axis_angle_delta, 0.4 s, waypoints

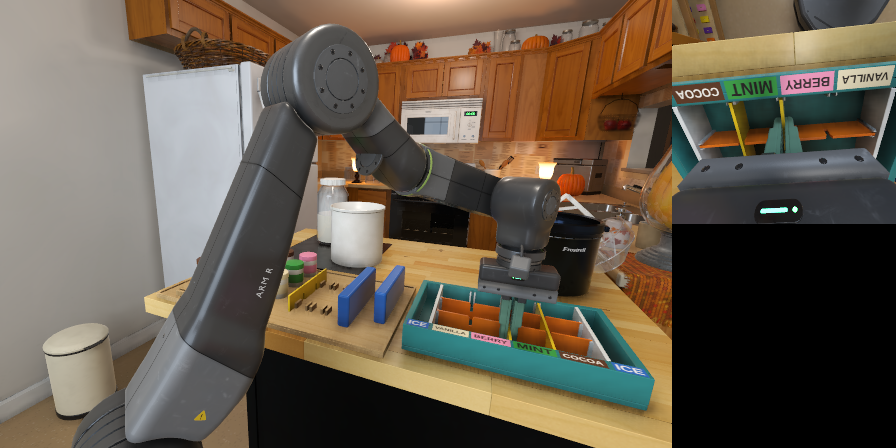R 598 -92 41, 0 0 -100, -51 86 0, 3. Base. Camera 66 -331 337, 56 80 -22, 82 -57 2

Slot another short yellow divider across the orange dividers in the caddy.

position: 0.0 0.0 -0.2; rotation: -0.31 -0.95 -0.05 0.1; gripper: 2.2
base: 0.0 0.0 0.0
